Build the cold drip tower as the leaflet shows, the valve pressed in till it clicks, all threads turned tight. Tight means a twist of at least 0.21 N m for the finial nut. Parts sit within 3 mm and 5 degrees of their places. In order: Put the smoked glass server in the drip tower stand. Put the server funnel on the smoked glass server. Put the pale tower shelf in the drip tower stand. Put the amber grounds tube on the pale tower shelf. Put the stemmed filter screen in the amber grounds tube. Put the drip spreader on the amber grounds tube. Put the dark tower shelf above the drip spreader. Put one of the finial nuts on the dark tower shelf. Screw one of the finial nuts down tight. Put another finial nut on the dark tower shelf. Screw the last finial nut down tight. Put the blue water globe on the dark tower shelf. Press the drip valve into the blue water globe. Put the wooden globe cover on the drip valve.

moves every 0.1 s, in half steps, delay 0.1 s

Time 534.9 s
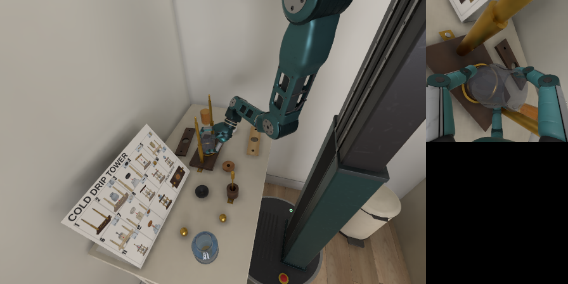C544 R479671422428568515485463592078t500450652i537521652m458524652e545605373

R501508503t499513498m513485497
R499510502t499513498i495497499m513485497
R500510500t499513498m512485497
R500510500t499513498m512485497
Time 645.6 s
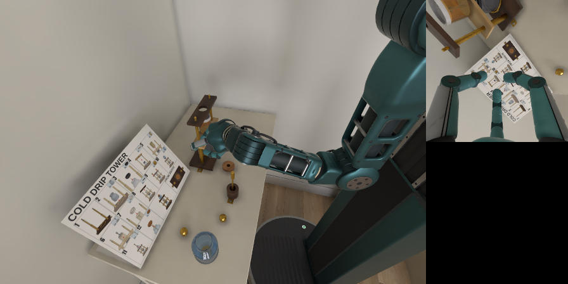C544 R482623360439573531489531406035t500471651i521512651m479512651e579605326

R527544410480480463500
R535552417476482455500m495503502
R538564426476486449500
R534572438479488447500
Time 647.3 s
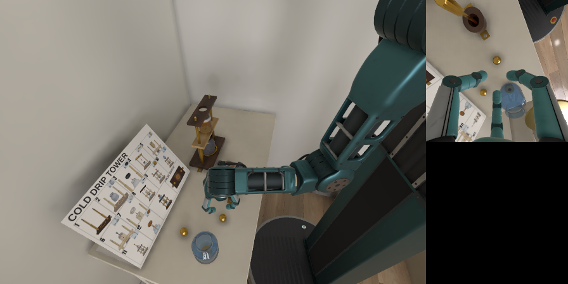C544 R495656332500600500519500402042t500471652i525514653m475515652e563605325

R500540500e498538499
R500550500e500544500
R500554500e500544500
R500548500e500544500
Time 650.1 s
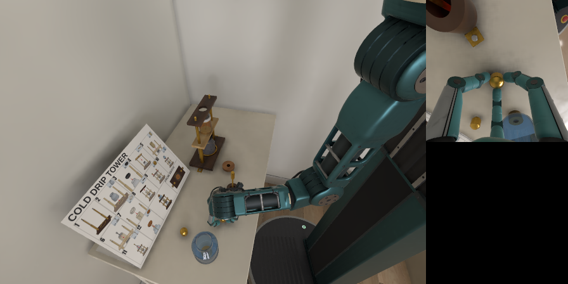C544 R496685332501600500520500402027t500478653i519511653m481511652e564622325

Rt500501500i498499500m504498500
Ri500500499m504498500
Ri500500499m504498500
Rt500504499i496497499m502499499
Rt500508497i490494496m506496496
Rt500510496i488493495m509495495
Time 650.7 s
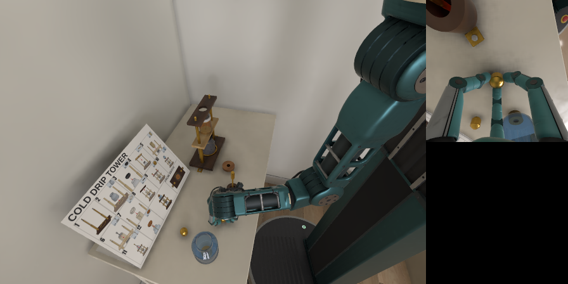C544 R496685332501600500520500402024t500479653i518510653m485509653e564622325

hold
hold
R500480500499500502500
R501460503500502504500
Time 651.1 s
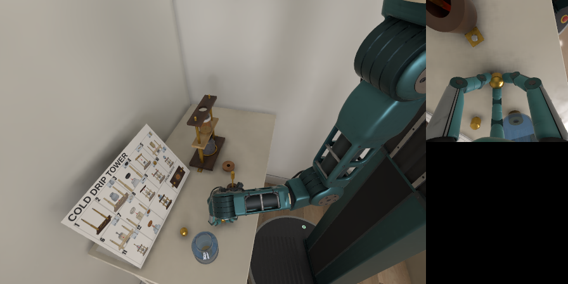C544 R496684332501600500520500402022t500479653i517510653m485509652e564622325

R500442511502504511500
R499434519504506518500t500510496i488493494m510494495
R497424531504508525500t500511495i487492493m511494494
R496420541504510529500t500512495i485491492m512493493
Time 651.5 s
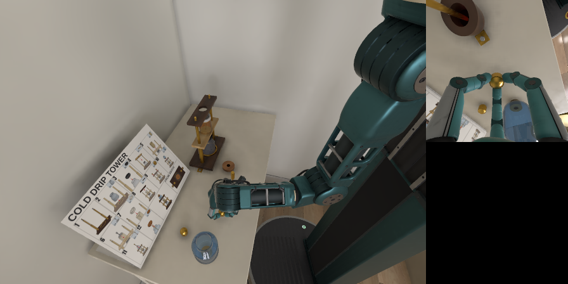C544 R495672335490600502516504401022t500480653i517510653m485508652e570622326

R494418551507510532500i486491492
R494420557509510533500i486491493
R492422561511512534500i486491493
R494422564512512532500
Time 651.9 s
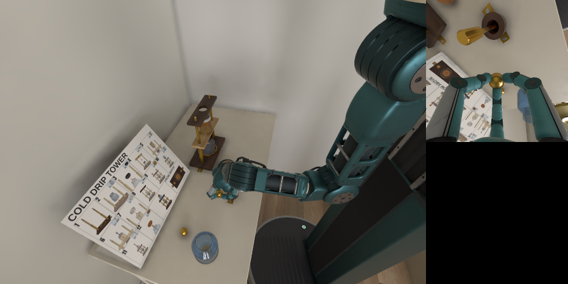C544 R493654347468594508507511401021t500480652i517510652m486508652e577622326

R493422566513510528500
R494422568516510527500
R493426570516510521500
R494426574516508514500
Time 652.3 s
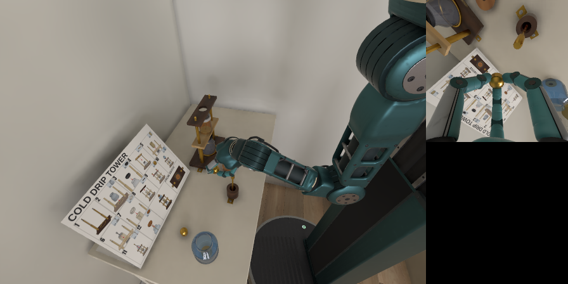C544 R492638361450584520496521402021t500480652i517510652m486508651e578622325

R493428578515508506500
R494434581513506499500
R494438585510504491500i486490493m511493494
R494444592508502484500i486490493
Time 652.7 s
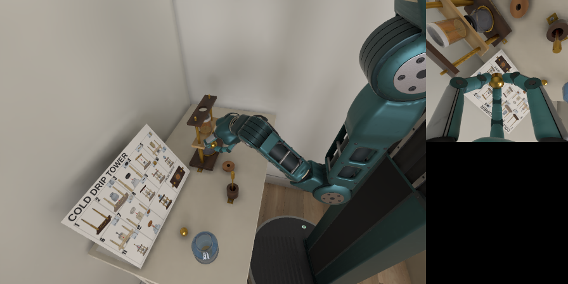C544 R490623378449581530491530405021t500480652i517510652m486508651e565622328

R493450595504500478500i486490492
R492454597500498472500i486490492
R491458599494494470500i486490492
R489464598490492469500i486490492
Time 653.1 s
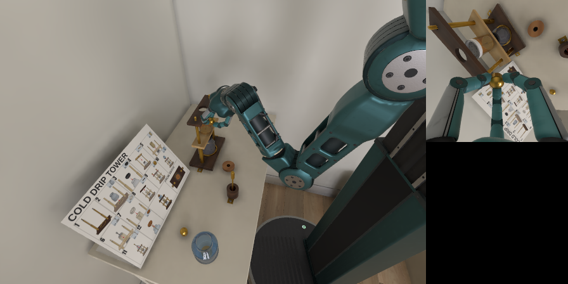C544 R489613398464588531498532405021t500480652i517510653m486508652e545616344

R489468598488492468500i486490492
R490472597486492469500i486490492
R491476595482492472500i486490492
R491480593480490473500i487490492
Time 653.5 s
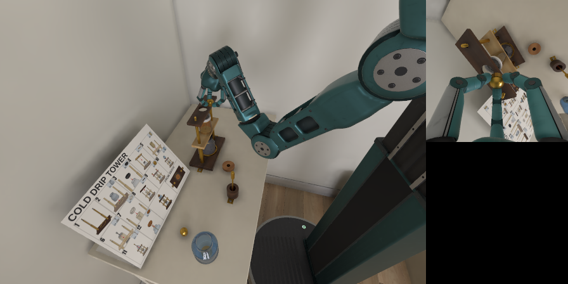C544 R488607419483597519510521403021t500480652i517510653m486508652e531602364

R492488586482492479500i487490492
R491494576485492484500i487490492
R492504561487494489500i487490493
R492512544490496492500i487490493
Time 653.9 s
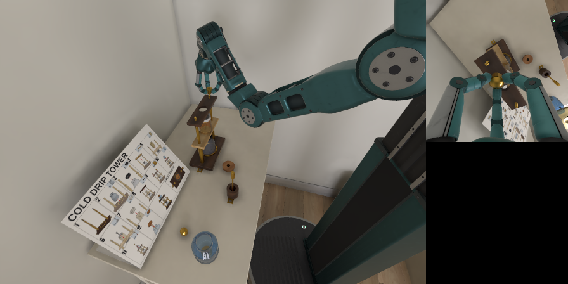C544 R487605436498600504518505402021t500480653i517510652m486508652e526587378

R495522526495498496500i487490493
R497524509i487490493
R499518502500500500500i487490493
Ri487490493
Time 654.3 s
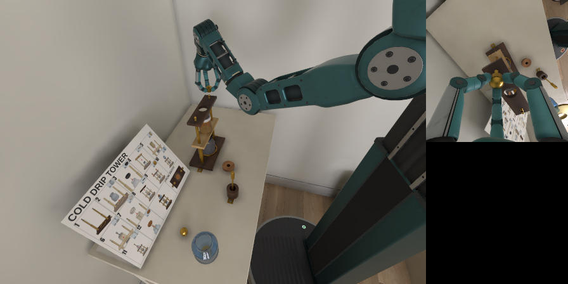C544 R486609441501600500520500402021t500480652i517510652m486508652e526585380

Ri487489493
Ri487489493
Ri487489492
R501504498499500502500i487489492
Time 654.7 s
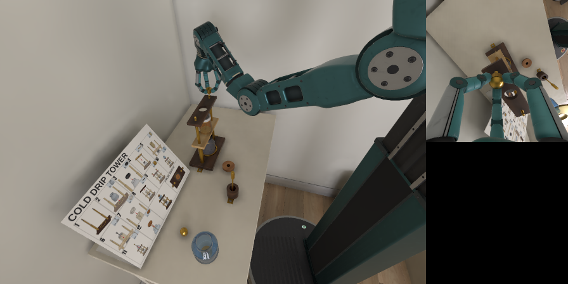C544 R486610441501600500520500402021t500480652i517510653m486508652e526585380

R501508498i487489492
R500510500499500502500i487489493
R500510500i487489493
R500512500i487489493
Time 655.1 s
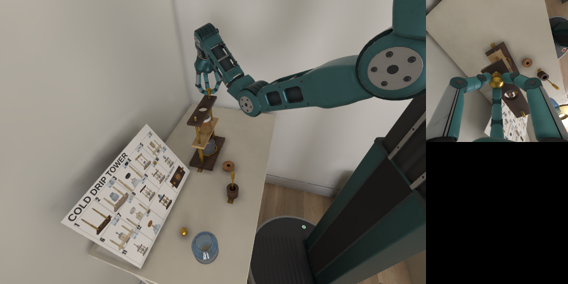C544 R486611441500600500520500402021t500480653i517510653m486508652e527586380

R500510500i487489492
R501510498i487489492m511493495
R501510498i487489492m511493495
R500510500i487489492m511493494
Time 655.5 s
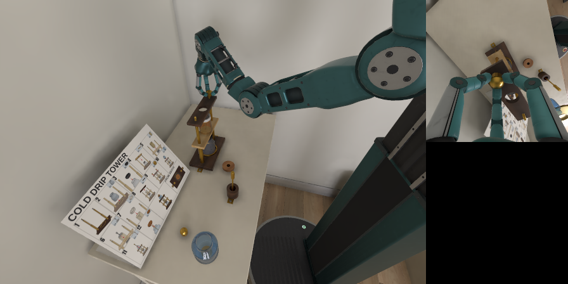C544 R486614441500600500520500402021t500480653i517510652m485508652e527587379

R500510500i487489492m511493494
Ri487489493m511493494
Ri488489493m511493494
Ri488489493m511493494
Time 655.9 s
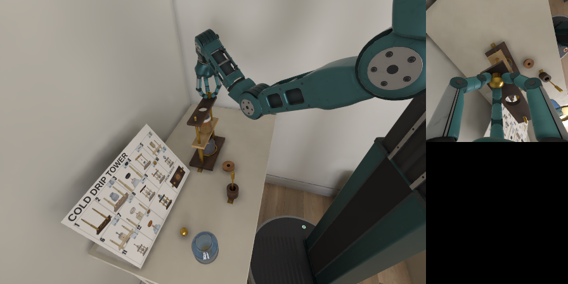C544 R486615441500600500520500402023t500478653i517510653m485509652e527588379

Ri488489493m511493494
Rt500509496i491492495m508495496
Rt500503499i497497499m503498499
Rt500499500i501500500m499500500
Rt500499500i501501500m499501500
Rt500498500i502501500m498501500
Rt500498500i502501500m498501500
Rt500495500i505503500m494504500
Rt500494500i506503500m493504500
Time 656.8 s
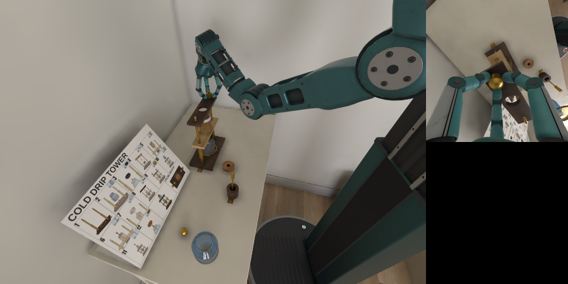C544 R486616441500600500520500402029t500475653i519511653m482510652e527588379

Rt500496500
Rm496502500
R500500500
hold
Rt500502500i499499500m501500500
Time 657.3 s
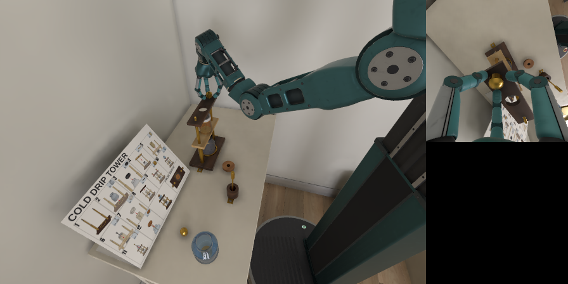C544 R486616441500600500520500402040t500471653i524514653m476514652e527588379

R501500503t500506498i494496498m506497498
R503500503500502500500t500503500i498499500m502499500
Rt500506500i496498500m504498500
Ri497498501m502499501
Rt500505500i496498500m503498500
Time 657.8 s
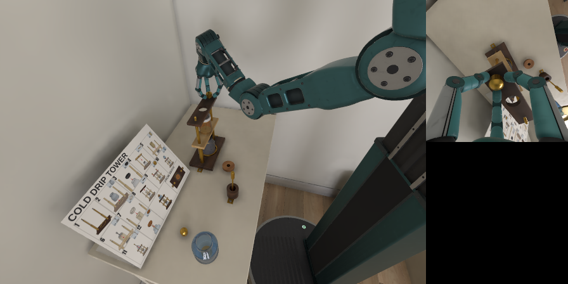C544 R486616441500600500519500402031t500477653i521512652m479512652e527588379

Rt500506500i496497500m504498500
Rt500501500i495497500m504498500
Rm500500501
Rt500505498i496498498m503498498
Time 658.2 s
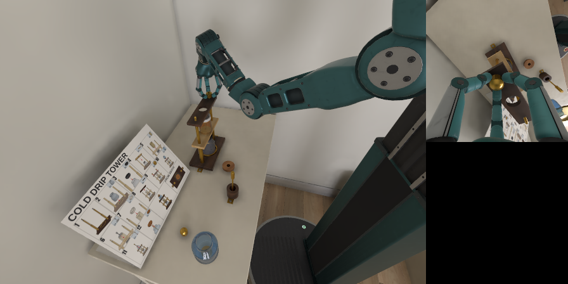C544 R486616441500600500519500402025t500479653i517510653m482511653e527588379

R500500500t500511496i491495495m510494495
Rt500513494i489494493m512493493
R498500499500506500500t500512495m511493494
R500498500500536500500
R500498500498570499500
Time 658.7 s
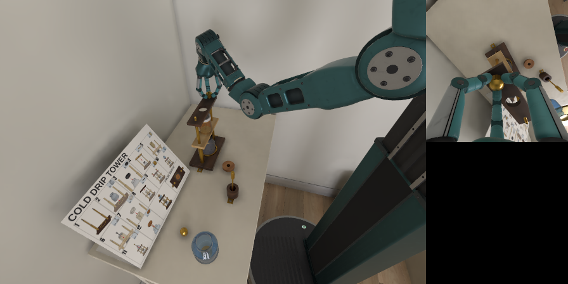C544 R486616441500600500515500401022t500481653i516509652m483510652e526587379

R498498499498588499500
R500498500501592498500i489493494m512493494
R500498500501592498500t500513494i487492493m513492493
R500498500501590498500t500514494i485491492m515491492
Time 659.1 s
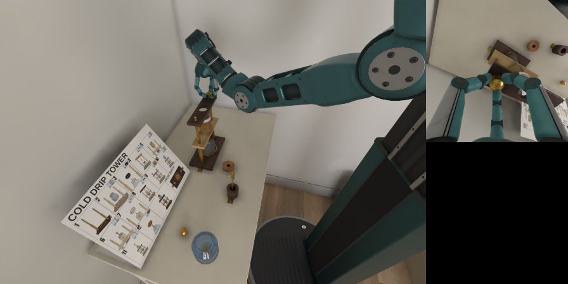C544 R486616441500600499454499411022t500481653i516509652m483510652e520578381

R500498500500586500500m515490492
R500498500500582500500t500513494i486492492m514491493
R500498500500558500500t500506498i494496497m506496497
R502498501500528500500t500499500i501500500m499500500
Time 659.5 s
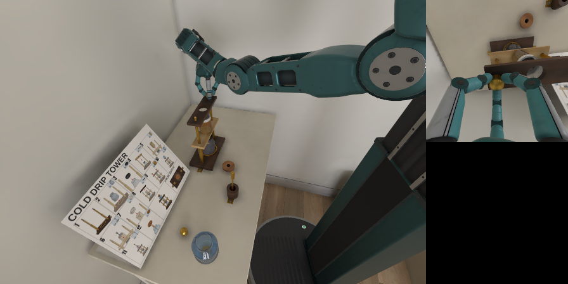C544 R486616441500600499412499453022t500481653i516509652m483510652e516563386

R500498500500488500500
R500500500500452500500t500498500i501501500m499501500
R500500500500430500500t500498500i501501500m498501500
R503500499500414500500t500497500i502501500m497502500
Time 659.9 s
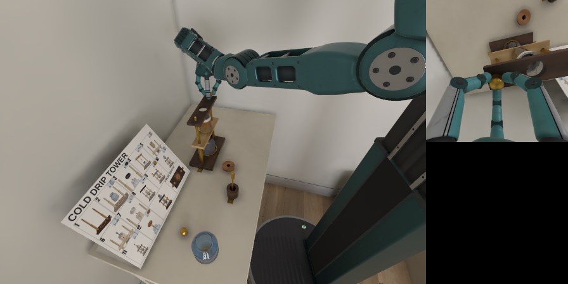C544 R486616441500600499420499440026t500479653i518510653m481511652e517571383

R500500500500400500500m498501500
R503502499500394500500m500500499
R503502499500392500500t500503500i498499500m501500501
R503500499499392502500t500507500i495497500m503498501
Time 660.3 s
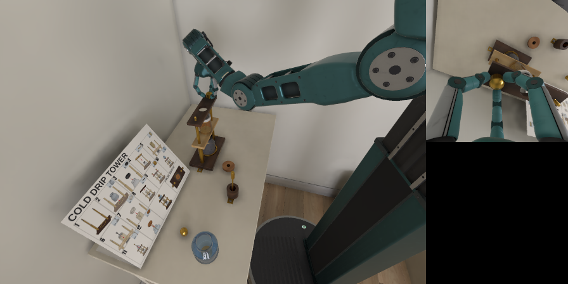C544 R486616441500600499480499402030t500476653i519511653m480512652e524585379

R500500500499394502500
R500500500501424503500t500501499i495497500m505497500
Rt500503498i498499499m502499499
R501500498500526500500t500508496i493496496m507496496
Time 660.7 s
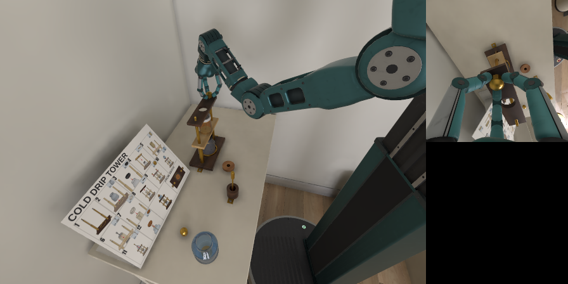C544 R486616441500600499541500409024t500479654i516509654m482511653e530589380

R500500500498576499500t500514495i487492492m513493493
R498500499498602499500t500517493i483490490m517490491
R498500499501608498500
R500498500501610498500
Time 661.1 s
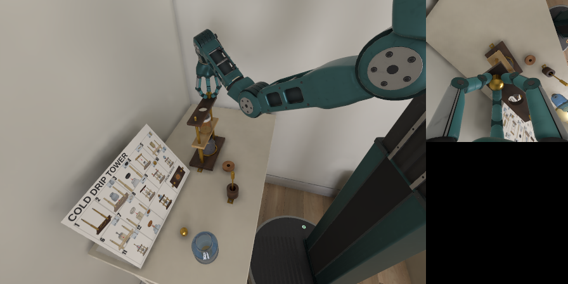C544 R486616441499600498489498401021t500481653i515509652m483510652e524584379

R500498500501610498500
R500498500501600498500
R500498500501590498500
R500498500501576498500t500511496i488493494m511493495
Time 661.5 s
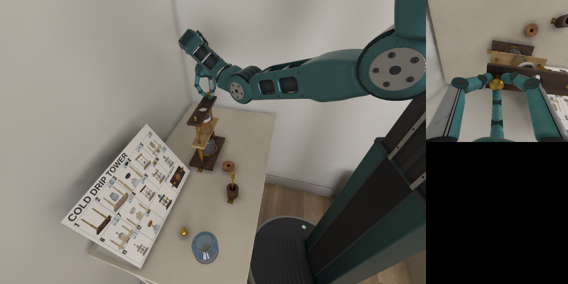C544 R486616441499600499424499435021t500481653i515509652m483510652e517569384

R502498501500548500500t500503499i496498499m503498499
R502498501500514500500t500499500i501500500m499500500
R500500500498472499500t500499500i501501500m499501500
R500500500500440500500t500498499i501501499m499501499
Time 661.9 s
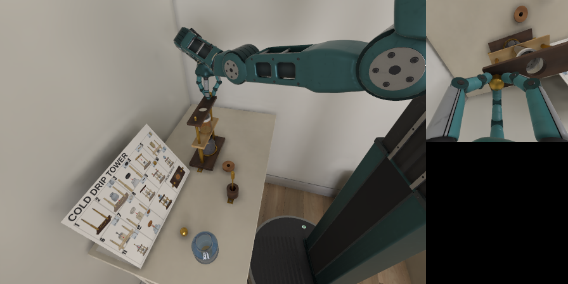C544 R486616441500600500410500456025t500479653i517510653m482511653e516564385

R503500499500422500500t500498499i502501499m498501499
R503500499500408500500t500496499i503502499m497502499
R500500500500398500500t500497500m498501500
R500502500499394502500
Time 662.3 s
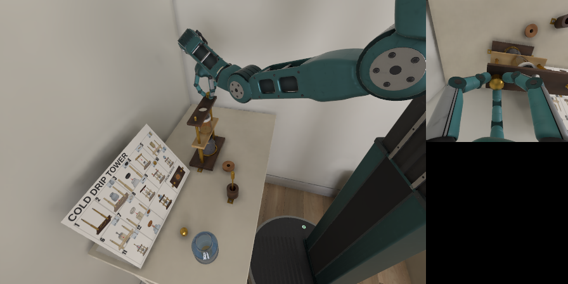C544 R486616441500600499451499413030t500476652i519511652m480512652e521580380

R502502501499392502500t500505500i497498500m502499501
R503500499502392501500m503498501
R502500501502404501500t500505500m504498500
R500500500499440502500t500500499i496498500m505497500
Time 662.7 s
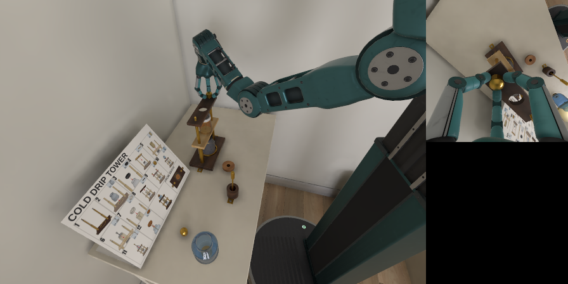C544 R486616441500600500526500403026t500478653i518510652m481511653e529588379

R500500500499490502500m502499500
R501500498500548500500t500503499i499499499m503499499
R501500498500588500500t500508498i493496496m509495495
R500500500500606500500t500513495i487493493m515492492
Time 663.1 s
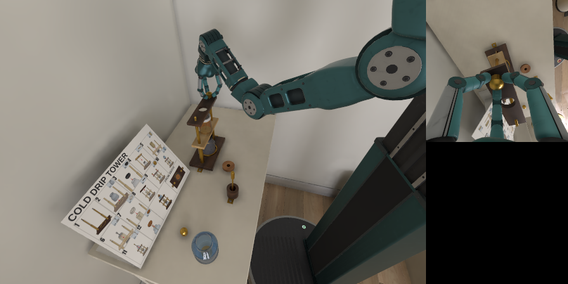C544 R486616441500600499520499402025t500478652i517510652m482510653e527587379

R500500500499610497500t500515493i485491491m516491491
R498500499499610497500t500514494i485491492
R498498499501606498500
R500498500501594498500
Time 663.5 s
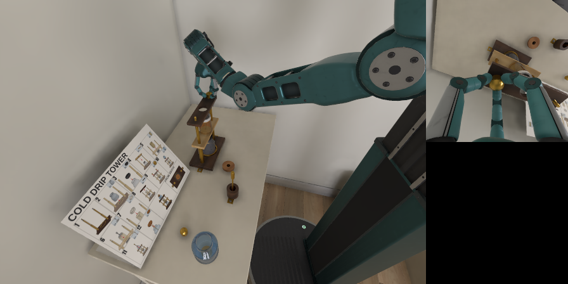C544 R486616441499600499444499417021t500481652i516509651m483510652e519576382

R497498501501586498500
R500498500501566498500t500507497i493496496m508495496
R500498500500536500500t500500499i499500500m500500501
R499500502498496499500t500499500i501500500m499500500
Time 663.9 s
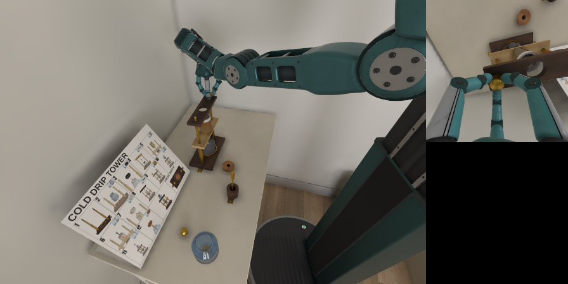C544 R486616441500600500409500458022t500481652i516509651m483510652e515561386

R500500500498456499500t500498500i501501500m499501500
R500500500500432500500t500498500i501501499m498501499
R501500498499418502500
R501500498499404502500i501501500m498501500
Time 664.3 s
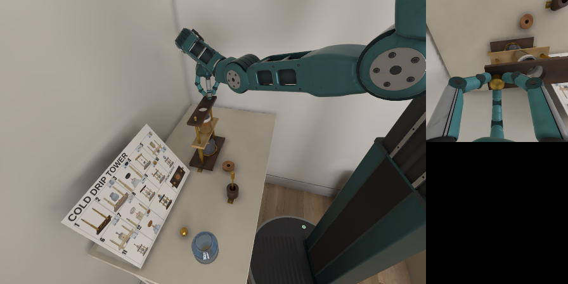C544 R486616441500600499428499431027t500478652i518510652m481511652e518574382

R503500499502394501500
R502500501502392501500i502501501
R502500501500392500500t500505500i498499501m504498500
R502502501499392502500i497498501
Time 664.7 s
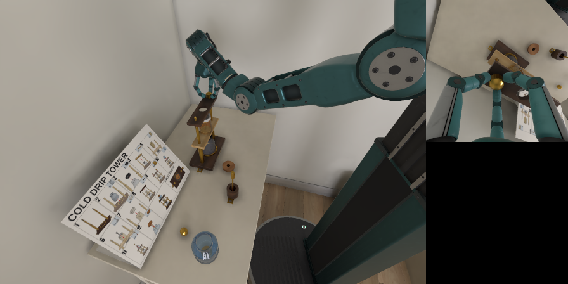C544 R486616441500600499495499400029t500477652i519511652m480512652e526586379

R502500501501418503500
R500500500501458503500t500499500i498499500m504498500
R499500497500514500500t500504498i496497498m505497498
R501502498498566499500t500509496i490494494m511494494
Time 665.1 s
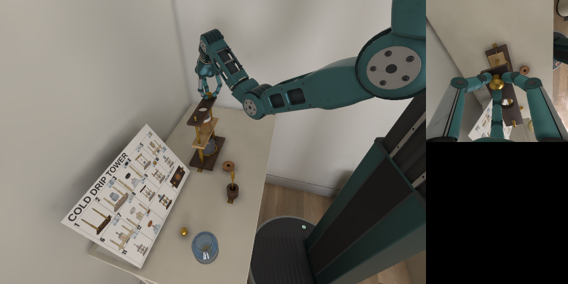C544 R486616442500600500541500409024t500479653i517510653m482510653e529589379

R499502497498598499500t500513494i486492492m514492492
R498500499501608498500t500511496i488493494m512493494
R498500499501610498500t500512495i487493493m513492493
R498498499501610498500t500513494i486492492m515491492
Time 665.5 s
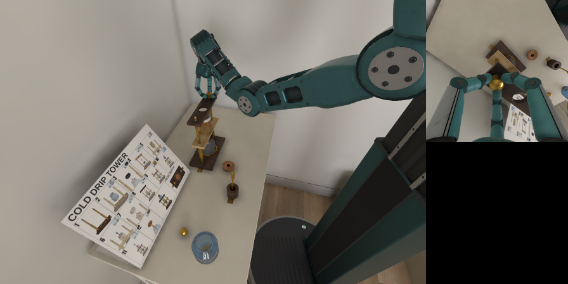C544 R486616441500600499474499403022t500481652i516509652m483510652e522581380

R498498499501604498500i485491492m516491491
R500498500501592498500
R500498500501580498500
R500498500498552499500
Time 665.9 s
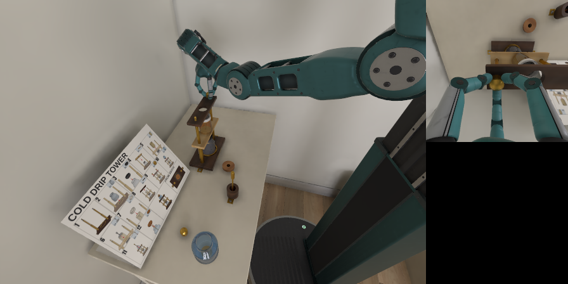C544 R486616441500600500417500444021t500481652i516509652m483510652e516566385

R500498500498522499500
Rt500509496i490494495m510493494
Rm511493494
Rm511493494
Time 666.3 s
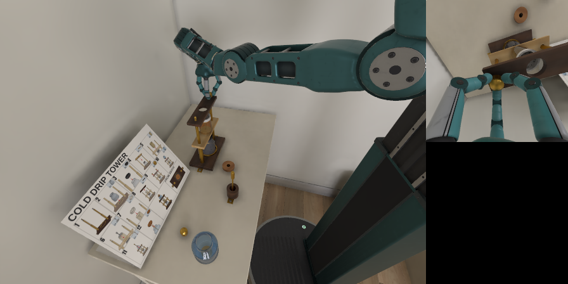C544 R486616441500600499409500458022t500481652i516509652m483510652e515561386

hold
Rt500505498i494497497m506496497
R500498500500504500500t500501500i499500500m501500500
R500500500500490500500t500499500i501500500m499500500
R500500500500460500500t500499500i501501500m499501500
R500500500500436500500t500498499i501501499m498501499
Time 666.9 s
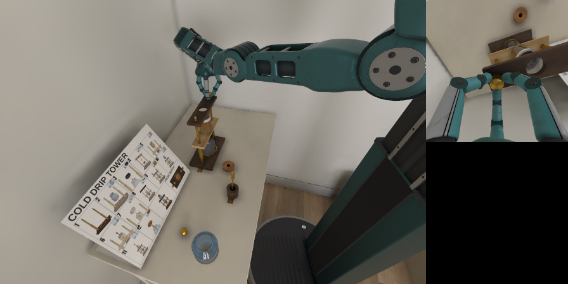C544 R486616441500600499412499453025t500479653i518510653m482510652e516565385

R500500500500420500500t500498500i502501500m498501500
R501502498499406502500i502501500m498501500
R503502499501394503500t500499500i502501500
R503500499502392501500t500499500
